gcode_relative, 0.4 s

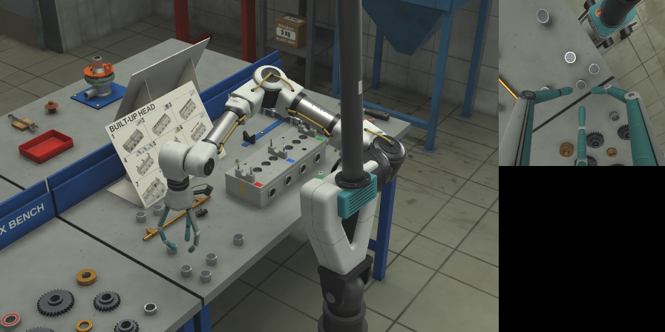R 400 235 116, 0 0 -100, -49 87 0, 43, tips 0 -28 200, 24 14 199, -24 14 199. Base. Camera -820 1219 1388, 58 -60 -54, -72 -69 -2

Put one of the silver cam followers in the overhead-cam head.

G91 G1 X0.0 Y0.2 Z-35.5 A-0.2 B0.2 C-5.6 S42.9
